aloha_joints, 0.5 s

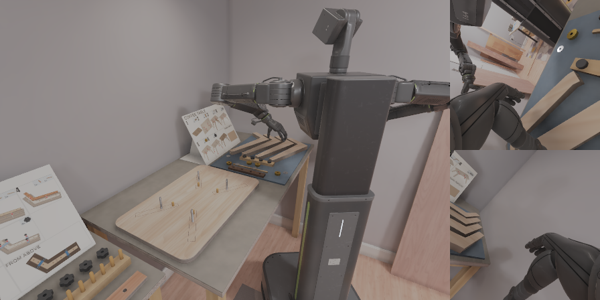R joints 85 97 -122 140 -29 -30 100, 428 -276 188, 50 15 -86, 82 25 52, 81, tips 13 -10 103, 18 89 104, 3 90 105, -11 90 102, -24 88 86. L joints 83 53 -107 107 121 -48 -104, 439 117 120, 25 -23 -94, 66 75 -1, 81, tips 13 10 103, 18 -89 104, 3 -90 106, -11 -90 102, -23 -87 86. Torso joints 755. Base. Camera -855 457 605, 92 -3 -39, -4 -100 -1
[1.455, 0.921, -1.875, 1.874, 2.114, -0.836, -1.820, 1.00, 0.013, 0.010, 0.103, 0.018, -0.089, 0.104, 0.003, -0.090, 0.106, -0.011, -0.090, 0.102, -0.023, -0.087, 0.086, 1.476, 1.699, -2.130, 2.452, -0.501, -0.526, 1.752, 1.00, 0.013, -0.010, 0.103, 0.018, 0.089, 0.104, 0.003, 0.090, 0.105, -0.011, 0.090, 0.102, -0.024, 0.088, 0.086, 0.755, 0.000, 0.000, 0.000]

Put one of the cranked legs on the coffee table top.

[1.470, 0.924, -1.883, 1.908, 2.094, -0.820, -1.787, 1.00, 0.013, 0.011, 0.103, 0.018, -0.089, 0.104, 0.003, -0.089, 0.105, -0.010, -0.089, 0.102, -0.023, -0.088, 0.086, 1.476, 1.735, -2.133, 2.462, -0.528, -0.504, 1.765, 1.00, 0.013, -0.010, 0.103, 0.018, 0.089, 0.104, 0.003, 0.090, 0.105, -0.011, 0.090, 0.102, -0.024, 0.088, 0.086, 0.755, 0.006, 0.002, -0.170]
